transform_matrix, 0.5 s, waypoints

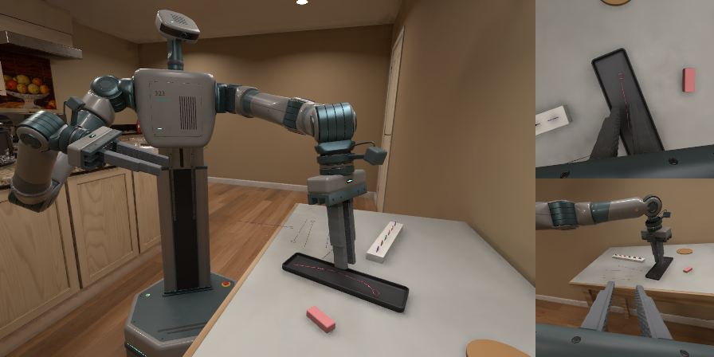R 598 -22 193, 20 94 -29, 92 -28 -29, 36. L 849 329 44, 16 9 -98, 47 -88 0, 17. Camera 1265 58 304, -94 26 -22, 26 97 2
right matrix: 0.353 0.915 0.195 0.598 0.207 -0.280 0.938 -0.022 0.913 -0.290 -0.288 0.193; gripper: 0.036
left matrix: 0.869 0.467 0.163 0.849 0.458 -0.884 0.090 0.329 0.186 -0.004 -0.982 0.044; gripper: 0.017

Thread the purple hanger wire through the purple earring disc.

right matrix: 0.352 0.915 0.195 0.598 0.207 -0.280 0.937 -0.022 0.913 -0.290 -0.289 0.193
left matrix: 0.988 -0.112 0.109 0.785 -0.119 -0.991 0.062 0.329 0.101 -0.075 -0.992 0.058
